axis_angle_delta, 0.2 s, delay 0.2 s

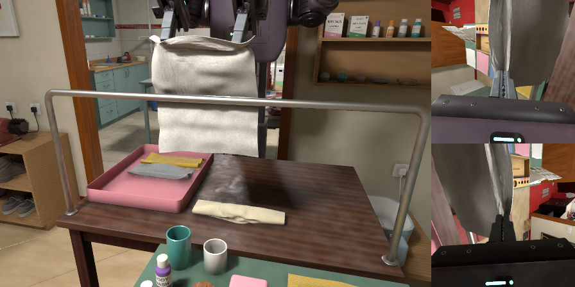R 647 -98 501, 70 7 -71, 71 0 70, 2. L 644 53 494, 70 -7 -71, -72 0 -70, 2. Base. Camera 1268 158 510, -91 -22 -35, -23 97 0

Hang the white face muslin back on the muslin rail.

right position: 4.3 0.0 -2.8; rotation: -0.06 0.99 -0.13 2.3; gripper: 0.2
left position: 4.0 0.0 -2.7; rotation: 0.05 1.00 -0.02 2.3; gripper: 0.0
base: 0.0 0.0 0.0
